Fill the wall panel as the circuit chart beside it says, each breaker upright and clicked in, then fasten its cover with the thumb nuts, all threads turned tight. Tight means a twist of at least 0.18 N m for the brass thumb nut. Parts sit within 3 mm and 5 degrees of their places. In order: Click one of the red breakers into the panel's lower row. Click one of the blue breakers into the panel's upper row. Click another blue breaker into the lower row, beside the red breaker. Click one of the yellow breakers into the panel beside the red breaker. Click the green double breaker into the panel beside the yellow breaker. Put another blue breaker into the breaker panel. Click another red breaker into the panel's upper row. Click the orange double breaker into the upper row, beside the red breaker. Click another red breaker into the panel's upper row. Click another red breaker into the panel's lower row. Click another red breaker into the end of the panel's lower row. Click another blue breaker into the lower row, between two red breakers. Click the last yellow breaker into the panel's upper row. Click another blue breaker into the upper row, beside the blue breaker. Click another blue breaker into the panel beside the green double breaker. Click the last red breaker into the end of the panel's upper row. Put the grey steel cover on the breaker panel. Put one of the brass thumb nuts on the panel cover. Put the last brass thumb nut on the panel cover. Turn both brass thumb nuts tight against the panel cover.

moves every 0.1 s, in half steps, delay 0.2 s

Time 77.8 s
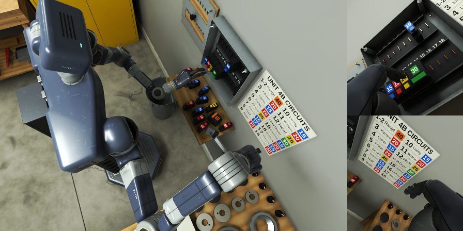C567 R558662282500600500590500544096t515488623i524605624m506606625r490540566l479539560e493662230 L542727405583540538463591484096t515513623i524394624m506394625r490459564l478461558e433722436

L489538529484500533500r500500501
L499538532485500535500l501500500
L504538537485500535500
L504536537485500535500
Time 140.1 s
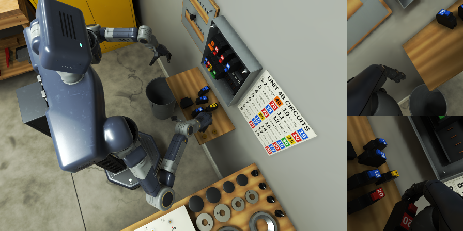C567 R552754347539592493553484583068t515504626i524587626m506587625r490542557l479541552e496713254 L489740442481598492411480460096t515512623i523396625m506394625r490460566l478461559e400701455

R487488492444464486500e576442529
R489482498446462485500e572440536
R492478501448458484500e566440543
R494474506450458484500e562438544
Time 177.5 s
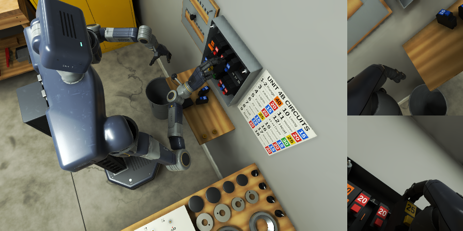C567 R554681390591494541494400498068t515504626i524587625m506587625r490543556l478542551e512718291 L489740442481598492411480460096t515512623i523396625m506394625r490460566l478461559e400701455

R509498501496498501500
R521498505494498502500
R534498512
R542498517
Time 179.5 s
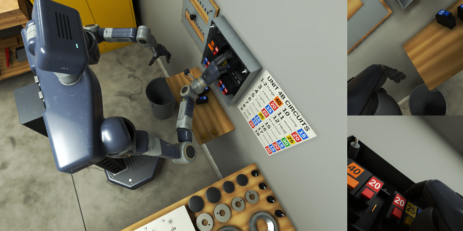C567 R571681398590495543495400499068t515502625i524585625m506585624r490543556l478542551e519711298 L488739441482598492411480460096t515512623i523396625m506394625r490460566l478461559e400701455

R487502492
Rt506566478i497465493m499468491
hold
hold
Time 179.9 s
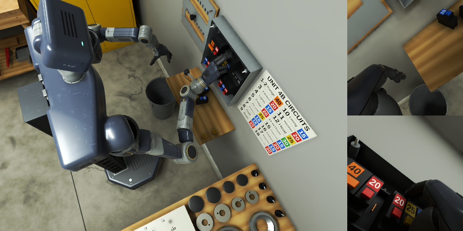C567 R570681398591495542495400500068t515504625i524586625m506587625r490543556l478542551e519711297 L490740442481598491411479460096t515512623i523396625m506394625r490460566l478461559e400701455

R489500493
hold
hold
hold
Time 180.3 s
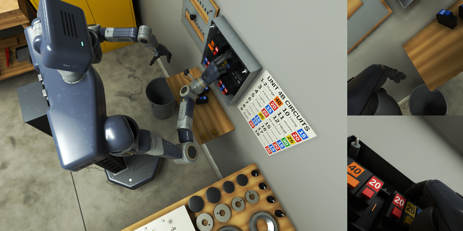C567 R570681398591495542495400500068t515504625i523586625m506587625r490543556l478542551e519712297 L489740442481598492411480460096t515512623i523396625m506394625r490460566l478461559e400701455

hold
R489498493
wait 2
R492500494t502536496i499481499m500483497
Rt499500500i500499500m500499500
Rt500498500i500501500m500501500
R490500495t500497500i500502500m500502500
R480500490t500498500i500503500m500503500
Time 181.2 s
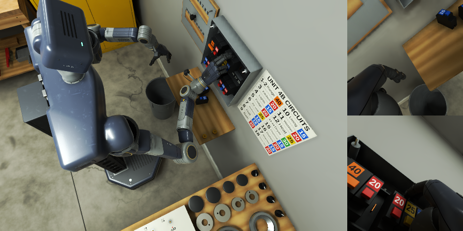C567 R570681397591495542495400500070t515503625i524587625m506587625r490543556l478542551e519711297 L489740442482598492411480460096t515512623i523396625m506394625r490460566l478461559e400701455

R469500483t500492499i500512500m500512500r500499502l500499501
R454504476499500503500t500490498i500515499m500518499r500500504l501498505
R441510472498500505500t500491498i500511499m500514499r500499504l500499504
R447524474496502514500i500507499m500507500r500498507l501498504
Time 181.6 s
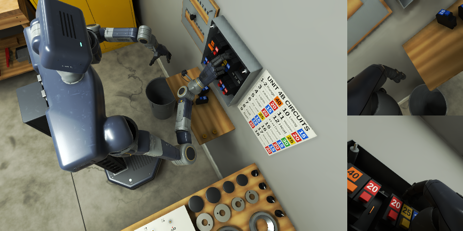C567 R566681396591495542495400500079t515498625i524592626m506592625r490543556l478542551e517713295 L489740442482598492411480460096t515512623i523396625m506394625r490460566l478461559e400701455

R457542481493504522500t500497499r500498505l500499504
R466556488491506529500r500500503l501499504
R474562492490506533500r500500502e464528500
R477566493488506534500e466524501
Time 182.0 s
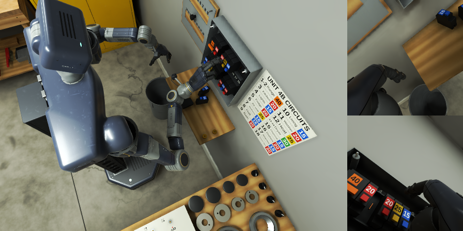C567 R555687391591506541505400503096t515489623i524606624m506607625r490541563l479539556e510720290 L489740442482598492411480460096t515512623i523396625m506394625r490460566l478461559e400701455

R477566493488506534500l500500501e465524504
R476564491488506534500r500499501e464524506
R478564493488506534500e467520507
R482566496489506536500e472516512
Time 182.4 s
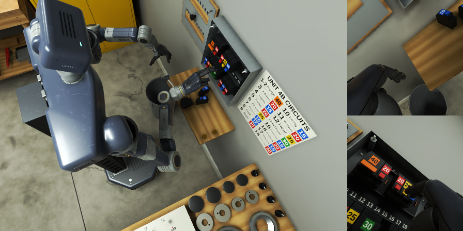C567 R550703390588532535531405511096t515488623i524606624m506606625r490541565l479539559e501726291 L489740442481598492411480460096t515512623i523396625m506394625r490460566l478461559e400701455

R489566498491506535500e480512515
R501566502490506533500e491506518
R509566507488506534500e502500523
R513564508488506534500e511496526
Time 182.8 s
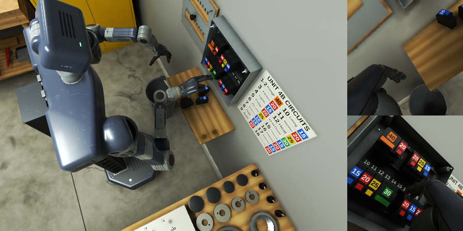C567 R546719389577557528555418516096t515488623i524606624m506606625r490540566l479539559e495730293 L489740442482598492411480460096t515512623i523396625m506394625r490460566l478461559e400701455

R514564510488506534500e516494526
R516566509488506534500e517490526
R516566509490506533500e517488526
R513564508490506533500e518488528
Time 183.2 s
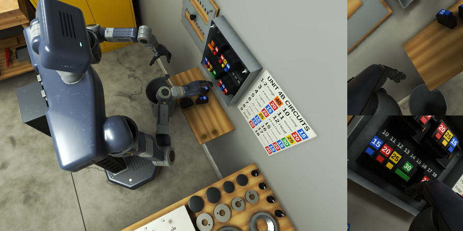C567 R548735391561577519575436520096t515488623i524606624m506606625r490540566l479539559e497729298 L489740442481598492411480460096t515512623i523396625m506394625r490460566l478461559e400701455

R513560508490504533500e520488527
R511546507494504525500e516490522
R507530502495502517500
R502514499
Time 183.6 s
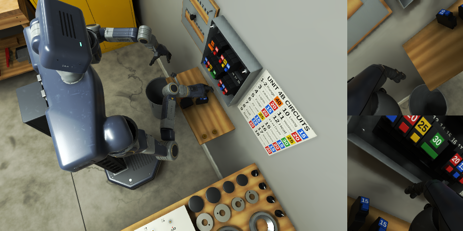C567 R551750393540591510589459521096t515488623i524606624m506606625r490540566l479539559e500727304 L489740442482598492411480460096t515512623i523396625m506394625r490460566l478461559e400701455

R499502498
hold
hold
hold
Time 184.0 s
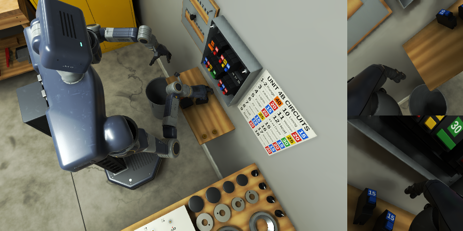C567 R551754394533594507592466521096t515488623i524606624m506606625r490540566l479539559e502726306 L489740442482598492411480460096t515512623i523396625m506394625r490460566l478461559e400701455

hold
R501500496
hold
hold
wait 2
